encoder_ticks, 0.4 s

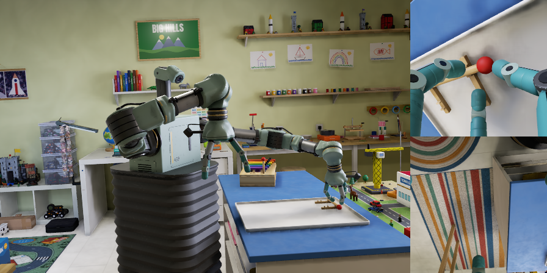R joints 111 51 -85 106 -122 136 97, 444 -276 330, 0 0 -100, 0 100 0, 142, tips 0 -82 147, 71 41 147, -71 41 147. L joints 77 44 -85 58 -145 102 -68, 605 480 59, 3 30 -95, 60 -77 -22, 34, tips 0 25 147, 21 -13 146, -21 -12 147. Torso joints 365. Base. Camera 1025 -1242 557, -54 83 -11, 84 54 -5
3306,2634,1085,3254,660,3590,3153,142,0,-82,147,71,41,147,-71,41,147,2928,2545,1081,2708,396,3208,1271,34,0,25,147,21,-13,146,-21,-12,147,365,0,0,2048

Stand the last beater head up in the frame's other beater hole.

3306,2634,1085,3254,660,3590,3153,142,0,-82,147,71,41,147,-71,41,147,2892,2533,1091,2683,401,3165,1287,34,0,25,147,22,-13,147,-22,-13,147,365,0,0,2048
